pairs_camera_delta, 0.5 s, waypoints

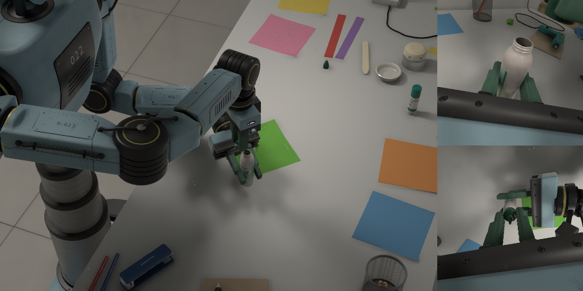R 47 -10 1579, 4 69 73, -43 -65 63, 21. L 72 70 1648, 38 84 -39, -92 30 -24, 30. Camera 1324, -3 -68 -73

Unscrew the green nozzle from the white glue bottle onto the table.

R: position x=-95 y=+61 z=+20 rotation rx=+1.3 ry=+18.9 rz=+20.3 grip=-21 | L: position x=+86 y=-20 z=+16 rotation rx=+0.0 ry=-0.3 rz=-0.3 grip=-7
